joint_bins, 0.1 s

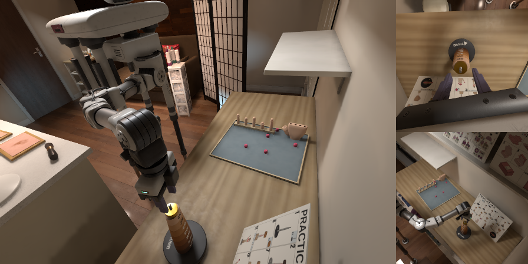R joints 73 95 -81 69 -89 99 151, 733 -388 270, 2 -1 -100, -43 90 -1, 47. Torso joints 661. Base. Camera 1012 -512 680, -57 56 -60, 76 63 -14

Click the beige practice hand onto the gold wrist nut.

128 125 133 132 126 130 117 101 130 128 128 128
